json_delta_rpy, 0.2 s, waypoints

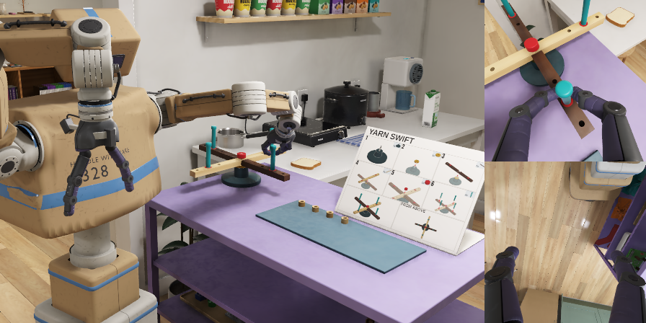R 373 -288 326, 0 0 -100, 0 100 0, 126, tips 0 -74 146, 0 74 147. L 192 661 151, -52 48 -70, 69 72 -2, 11, tips 0 14 145, 0 -13 146. Base. Camera 1128 -962 705, -52 80 -30, 83 55 1

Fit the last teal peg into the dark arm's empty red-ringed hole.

{"right": {"position": {"x": 0.1, "y": -0.1, "z": -0.1}}, "left": {"position": {"x": -0.2, "y": -0.1, "z": -0.1}, "grip": 0.13, "thumb": {"thumb_x": 0.0, "thumb_y": 3.5, "thumb_z": -0.1}, "index": {"index_x": 0.0, "index_y": -3.6, "index_z": 0.0}}, "base": {"forward": -0.1, "left": 0.0, "turn_left": 0.0}}
